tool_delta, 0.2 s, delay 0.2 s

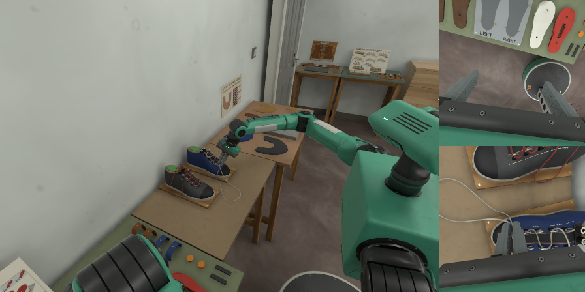R -4 695 922, -40 91 -5, -82 -34 46, 5. L -102 449 118, 0 100 0, 41 0 91, 110. Base. Camera 817, -1 54 84, 100 2 0

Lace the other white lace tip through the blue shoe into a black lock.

R466524525486513494495 L500500500500500500500 B500500500
